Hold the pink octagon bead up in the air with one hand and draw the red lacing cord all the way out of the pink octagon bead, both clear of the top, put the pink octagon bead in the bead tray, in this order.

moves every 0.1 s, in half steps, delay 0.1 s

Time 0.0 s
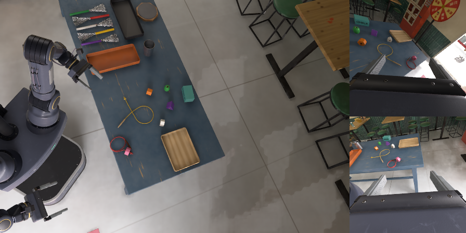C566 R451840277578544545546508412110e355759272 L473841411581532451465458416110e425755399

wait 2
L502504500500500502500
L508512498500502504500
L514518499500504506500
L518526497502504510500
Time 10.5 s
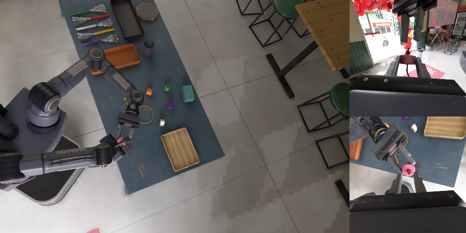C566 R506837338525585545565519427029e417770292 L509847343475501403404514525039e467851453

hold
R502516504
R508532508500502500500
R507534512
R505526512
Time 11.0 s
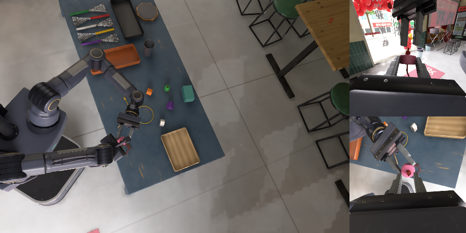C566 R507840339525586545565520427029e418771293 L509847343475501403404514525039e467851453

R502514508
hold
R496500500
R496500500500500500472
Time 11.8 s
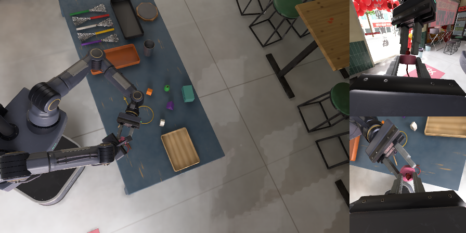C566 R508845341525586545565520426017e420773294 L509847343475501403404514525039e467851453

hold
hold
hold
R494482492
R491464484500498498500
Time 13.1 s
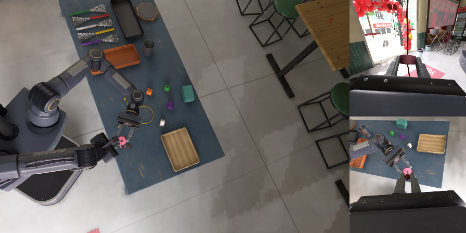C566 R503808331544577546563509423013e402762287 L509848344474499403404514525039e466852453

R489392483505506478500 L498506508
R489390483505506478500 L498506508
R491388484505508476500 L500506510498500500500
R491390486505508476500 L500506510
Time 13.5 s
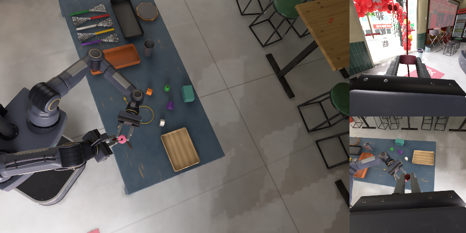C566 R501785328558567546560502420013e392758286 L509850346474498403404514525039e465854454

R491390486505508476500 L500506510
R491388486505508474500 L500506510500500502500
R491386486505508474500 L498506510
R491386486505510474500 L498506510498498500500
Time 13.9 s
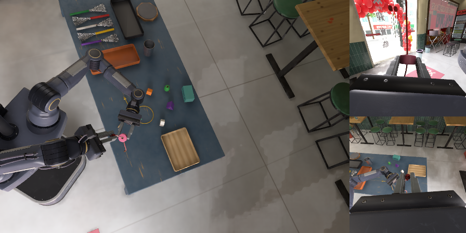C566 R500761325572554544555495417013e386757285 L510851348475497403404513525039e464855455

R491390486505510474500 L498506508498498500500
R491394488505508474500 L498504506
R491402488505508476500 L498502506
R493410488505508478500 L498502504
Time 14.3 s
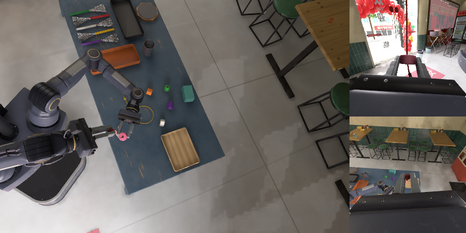C566 R499738322583538541548488413013e383756286 L510853350475496403404513524039e462856455

R493412488505506478500 L498502504
R491412488505506476500 L498502504
R491412488505508476500
R489414487505508478500 L498500502
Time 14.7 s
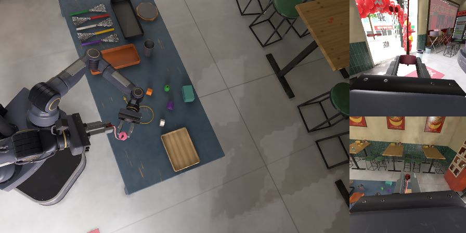C566 R498720319590522537541484410013e385756288 L510854351475496403404513524039e462856456

R491430488503506482500
R493446490503504484500
R494468494
R494488496
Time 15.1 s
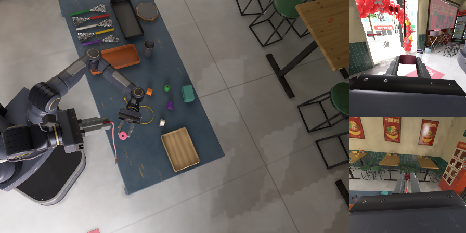C566 R497706317593510534535482408013e388757290 L510854352475496403404513524039e462857456

R496498498
hold
hold
hold
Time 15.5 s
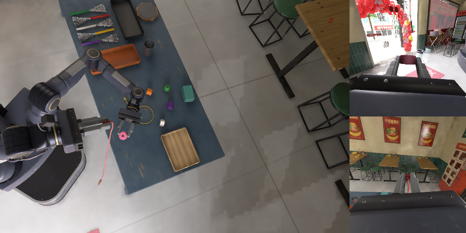C566 R496706317594510534535482408013e388757290 L510854352475496403404513524039e462857456

hold
hold
hold
R512512507 L510498500504496502500
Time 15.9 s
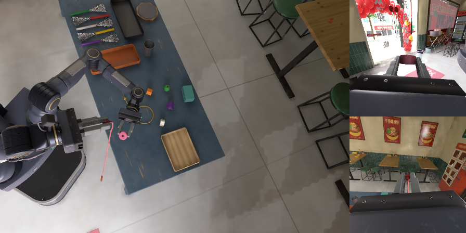C566 R497706317594510534535482408013e388757290 L510854352475496403404513524039e462856456

R529528513 L526500501512490505500
R549546524502500504500 L544502502520482507500e508464502
R561556529502500506500 L556502503524478509500
R568564533502498506500 L562502503526476509500
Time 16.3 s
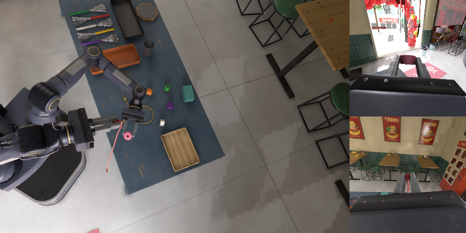C566 R505713321593512534536483408013e391757291 L517854352484505401401507516039e463852456

R570568536502498506500 L566506503528474509500
R566568533500498506500 L566508503528474509500
R566570535500498508500 L568510505527474511500
R564574533500498508500 L566512505527474511500e525438477
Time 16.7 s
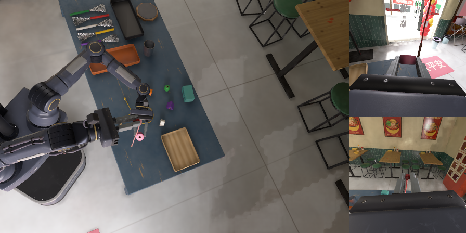C566 R521728329592516535538485409013e400760295 L532856353501525403400497498039e466838455

R560576533500498508500 L566516503528474509500e525444473
R557584531500498510500 L568518503530474509500
R551584529500500510500 L568520503528474509500
R543588528498498510500 L568522503528474509500
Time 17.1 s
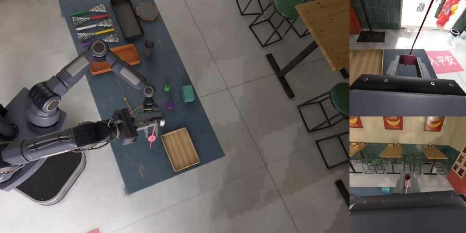C566 R535746336590523537540488409013e412766299 L547860354516545412403492478039e472825449

R535596528497498512500 L568526505527474511500
R525602523497498512500 L568528505529474511500
R515604519495498514500 L568532505530474509500e539470436
R503606514495498514500 L568536505530474509500
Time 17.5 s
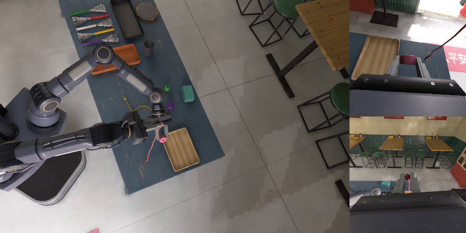C566 R542767342587532537542489410013e417770302 L563867355527563427409491458039e479813437

R495608512495498514500 L566542505528474509500
R488606509495498516500e504502490 L562546503528474509500
R485610511495498518500 L560554503528474509500
R487608511495498518500 L552564503528476509500
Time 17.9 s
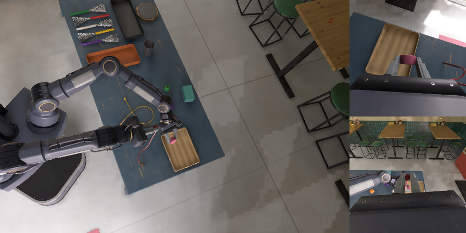C566 R542790344583542537545491411013e418770301 L577876356534578447420495441039e488811422

R487612513495496518500 L546570504526478509500
R488606509493498518500 L532568504
R486610509493498518500 L520562501506496502500
R485606511493498518500 L508548502
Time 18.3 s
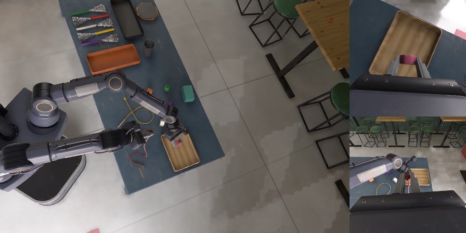C566 R540815347575555536547493412013e420773302 L587891357535586463428500431039e495817407

R488608509493498520500 L500534498500500500521
R488610509491498522500 L496518498
R488608509491498522500
R485606511493498522500
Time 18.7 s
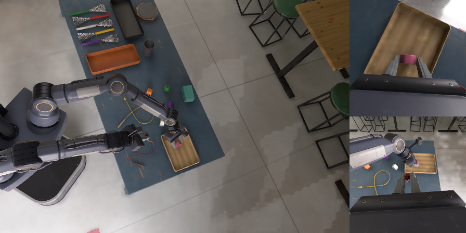C566 R538838349566567534549496413013e426778305 L588897357535586463428500431050e497822405

R487610511491498524500e541550518 L498498500
R488610509491498524500
R488610509491498522500
R488604509493500514500
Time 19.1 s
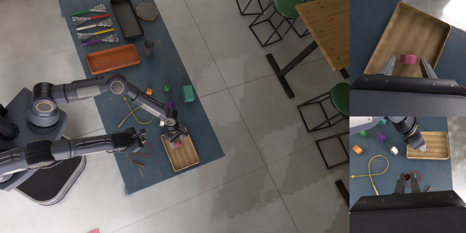C566 R536862352552580530551499414013e434787310 L588897357535586463428500431060e497823405

R487604511
R488602509500500500500
R488602507e523548517
R492582508e519544517
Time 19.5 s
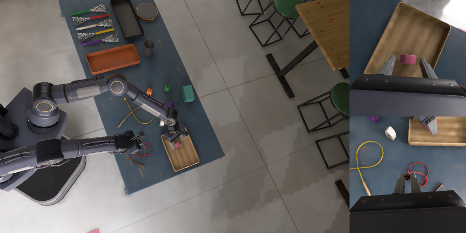C566 R534885354549583529551500414013e440797314 L588897357535586463428500431060e497823405

R492564508
R494544504
R494530502
R496514502
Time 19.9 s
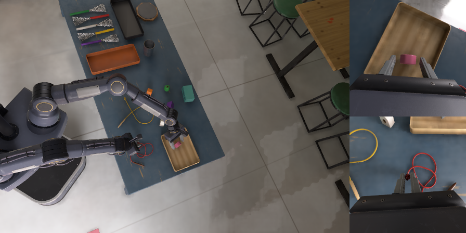C566 R533899355549583529551499414013e443805316 L588897357535586463428500431060e497822405

hold
R498498500
hold
R496498498500500500522 L496494500
L490478507
R496494498 L481458517502500500500e487472523
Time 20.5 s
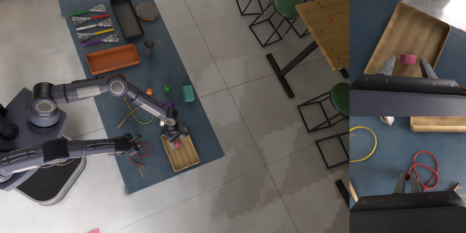C566 R533900356549582529551499414013e444806317 L588897357535586463428500431060e497822405

R488480493500498500500 L471434527502498500500
R479462487 L464418532500496500500
R465440478 L462410534500496500500
R455426474 L464412534500496500500
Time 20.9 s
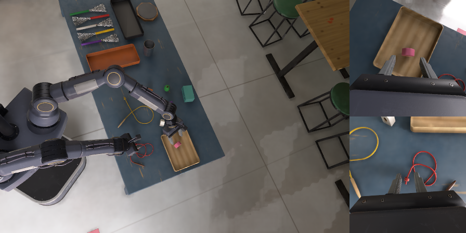C566 R531896354548583529552499415035e442802315 L583884362535587464429500430060e492811412

R451418472 L471430527
R453422472 L479452519
R461436476 L488474509
R473456485
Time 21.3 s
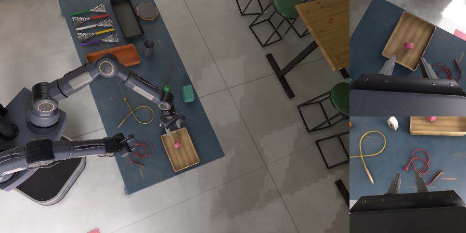C566 R521880349549582529552499415035e433786310 L577870368536586465430500428060e485799417

R484476493
hold
hold
hold
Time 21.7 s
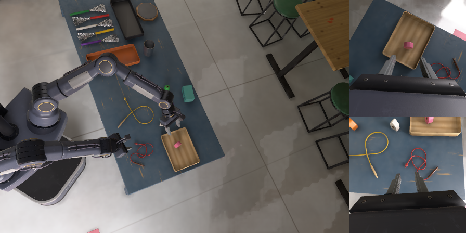C566 R518874347549582529552499415035e428780308 L577869369536587465430500428060e484799417

hold
hold
hold
hold
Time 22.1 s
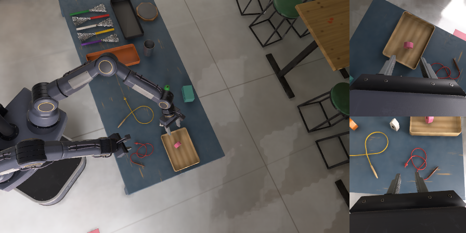C566 R518874347548583529552499415035e428781308 L577869368536587465430500428060e484799417

hold
hold
hold
hold
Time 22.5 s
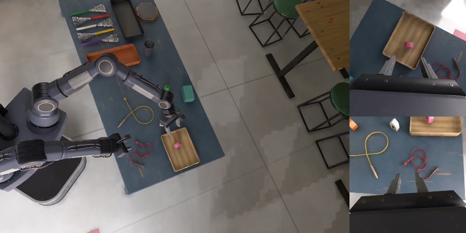C566 R518874347548583529552499415035e428781308 L577869368536587465430500428060e484799417

hold
hold
hold
hold
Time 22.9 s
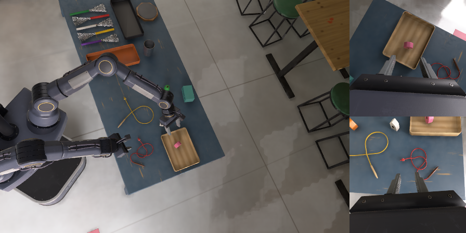C566 R518874347548583529552499415035e428781308 L577869369536587465430500428060e484799417

hold
hold
hold
hold
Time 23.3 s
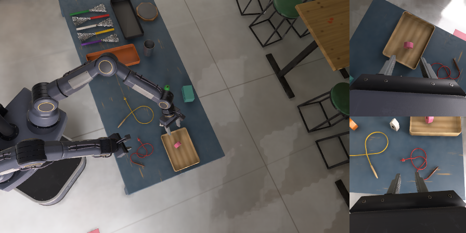C566 R518874347548583529552499415035e428781308 L577869368536587465430500428060e484799417

done
